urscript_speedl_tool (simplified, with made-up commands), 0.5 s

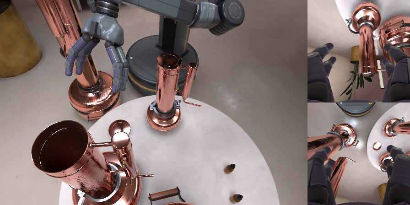R -266 349 730, 0 100 0, 74 0 -68, 151, tips 22 -87 176, 22 87 176, -22 87 176, -22 -87 176. L -170 409 370, -25 78 -58, 92 0 -40, 140, tips 22 80 176, 22 -80 176, -22 -79 176, -22 79 176. Camera 921, 1 82 57, 100 -1 0

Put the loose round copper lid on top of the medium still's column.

right: speedl(in_tool([0.000, 0.000, 0.000, 0.00, 0.00, 0.00]), a=5)
right: rq_move(0)
right: set_thumb([0.000, 0.000, 0.000])
right: set_index([0.000, 0.000, 0.000])
right: set_middle([0.000, 0.000, 0.000])
right: set_ring([0.000, 0.000, 0.000])
left: speedl(in_tool([0.213, -0.023, 0.120, 0.02, -0.37, 0.01]), a=5)
left: rq_move(20)
left: set_thumb([0.000, 0.000, 0.000])
left: set_index([0.000, 0.000, 0.000])
left: set_middle([0.000, 0.000, 0.000])
left: set_ring([0.000, 0.000, 0.000])
